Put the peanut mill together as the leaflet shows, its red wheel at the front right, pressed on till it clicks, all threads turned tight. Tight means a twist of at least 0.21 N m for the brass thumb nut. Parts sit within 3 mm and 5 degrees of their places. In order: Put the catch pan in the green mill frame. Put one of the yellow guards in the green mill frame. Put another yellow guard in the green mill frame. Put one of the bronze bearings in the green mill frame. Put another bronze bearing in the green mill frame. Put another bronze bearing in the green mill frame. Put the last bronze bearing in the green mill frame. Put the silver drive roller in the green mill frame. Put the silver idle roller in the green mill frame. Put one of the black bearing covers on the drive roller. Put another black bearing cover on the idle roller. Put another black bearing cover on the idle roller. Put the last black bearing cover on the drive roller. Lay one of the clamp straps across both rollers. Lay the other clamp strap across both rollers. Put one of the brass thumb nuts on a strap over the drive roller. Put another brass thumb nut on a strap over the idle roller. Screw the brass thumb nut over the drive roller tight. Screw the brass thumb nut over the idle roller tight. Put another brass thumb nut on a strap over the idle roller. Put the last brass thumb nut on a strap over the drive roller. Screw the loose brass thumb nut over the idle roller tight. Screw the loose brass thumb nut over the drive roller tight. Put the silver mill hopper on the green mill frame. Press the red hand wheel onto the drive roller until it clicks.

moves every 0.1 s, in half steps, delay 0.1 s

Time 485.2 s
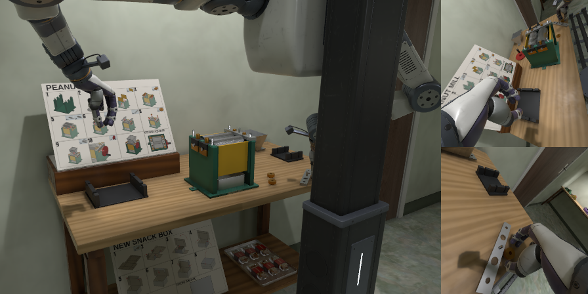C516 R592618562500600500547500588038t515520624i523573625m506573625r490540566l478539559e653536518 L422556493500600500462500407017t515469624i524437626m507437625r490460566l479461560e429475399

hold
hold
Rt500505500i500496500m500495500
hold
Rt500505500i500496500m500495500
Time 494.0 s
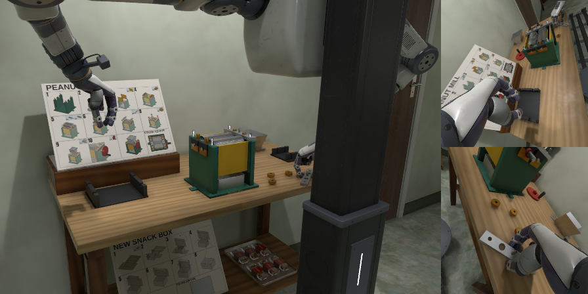C516 R585619565500600500407500536025t515523625i524563625m507563625r490540566l479540559e661509549 L422556492500600500462500407017t515469624i524437626m507437625r490460566l479461560e429475399

Rt500503500i500499500m499499500
Rt501510498i499497499m499497499r500500499
Rt501517496i499495498m499494497r500500497l500500497
R501502502t502521494i498492497m500492496
R501488502r500500497
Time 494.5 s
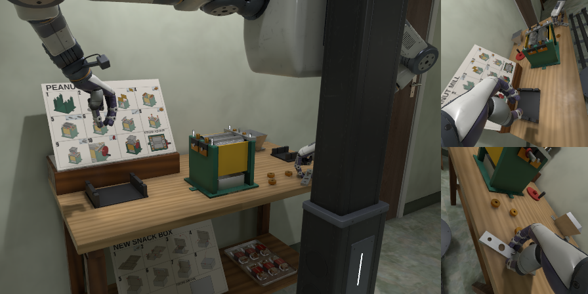C516 R585619565500600500407500536022t515525625i524561625m506561625r490540564l479540558e661509549 L422556492500600500462500407017t515469624i524437626m507437625r490460566l479461560e429475399

R499472503t502520494i499490497m500491496r500500497l501501498
R498460501t501519495i499490497m499490496r500500497l501501498
R500462500r500500497l501501498
R499474498r500500497l500500498
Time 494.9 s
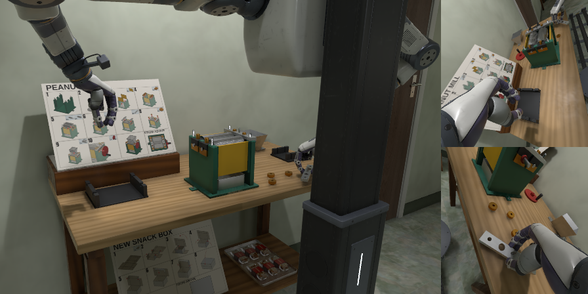C516 R584614566500600500407500536021t515526625i524562625m506561625r490540561l479541555e662506549 L422556493500600500462500407017t515469624i524437626m507437625r490460566l479461560e429475399

R500488500
Rr500501497l500500498
hold
hold
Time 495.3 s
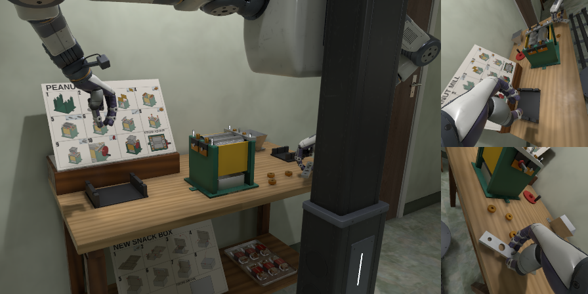C516 R585612566500600500407500536021t515526625i524561625m506561625r491540557l479541552e663503550 L422556493500600500462500407017t515469624i524437626m507437625r490460566l479461560e429475399

R489488496500496500500r499501499l500501499
R474472492500492500500
R454448486500486500500
R438432480500480500500r500502499
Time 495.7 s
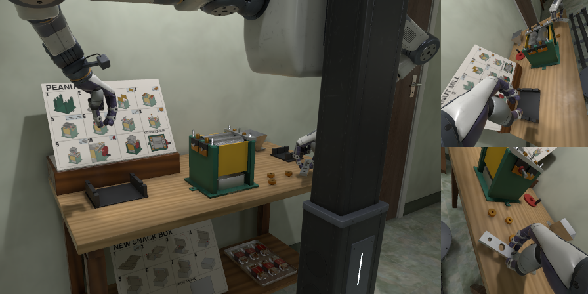C516 R581608565500600500405500533021t515526625i524561625m506561625r490541557l478542551e662502552 L422556493500600500462500407017t515469624i524437626m507437625r490460566l479461560e429475399

R423414475500474500500
R414404471500470500500
R407400469500468500500e465482544
R403404469498468501500
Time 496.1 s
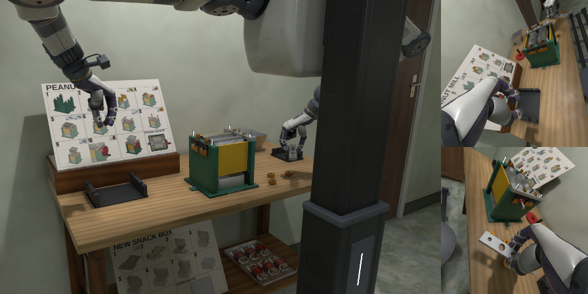C516 R566591560500600501401500515021t515526625i524561625m506561625r490543556l478542551e658497559 L422556493500600500462500407017t515469624i524437626m507437625r490460566l479461560e429475399

R399410471498470501500
R399418471500470500500
R413436478500476500500
R426452483500480500500
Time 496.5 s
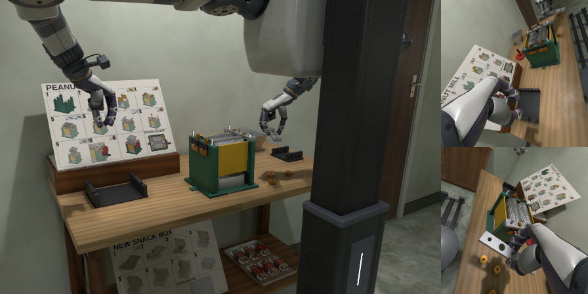C516 R546574554500600501400500494021t515526625i524561625m506561625r490543556l478542551e648497568 L422556493500600500462500407017t515469624i524437626m507437625r490460566l479461560e429475399

R446468487500486500500
R458478490500490500500
R466482493498492501500
R464482492498492501500
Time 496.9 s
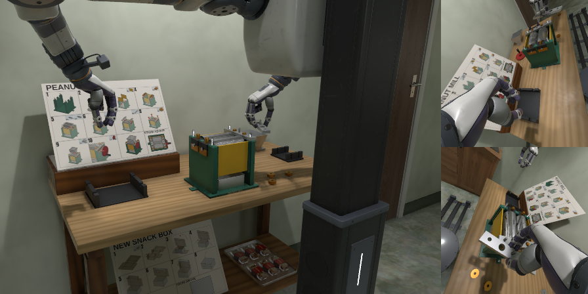C516 R535567551500600500401500484021t515526625i524561625m506561625r490543556l478542551e636501575 L422556493500600500462500407017t515469624i524437626m507437625r490460566l479461560e429475399

R446478487500488500500
R424476482500482500500
R396478474501474502500e384514535
R378486467500470500500e361514532
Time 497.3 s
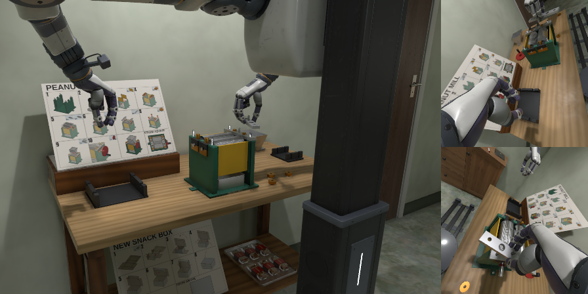C516 R521563548500600500404500472021t515526625i524561625m506561625r490543556l478542551e621503581 L422556493500600500462500407017t515469624i524437626m507437625r490460566l479461560e429475399

R368500461500468500500e347516521
R372512459500470500500
R389520462501474502500
R410520470501480502500
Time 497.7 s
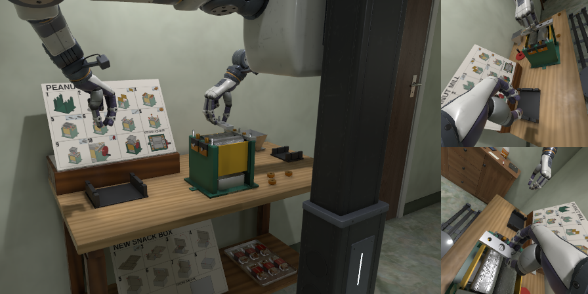C516 R495565540500600500412500453021t515526625i524561625m506561625r490543556l478542551e591507583 L422556493500600500462500407017t515469624i524437626m507437625r490460566l479461560e429475399

R443524482501486502500
R472526491
R492522497
hold
